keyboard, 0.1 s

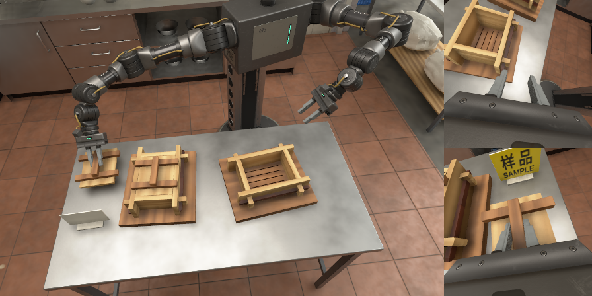R -550 964 654, 11 69 -71, -99 0 -15, 24. L 301 848 786, -69 71 -16, -24 -1 97, 44. Base. Camera 1849, -3 80 60, 100 3 0

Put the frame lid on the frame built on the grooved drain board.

R> d13 r21 s1 q2 x23
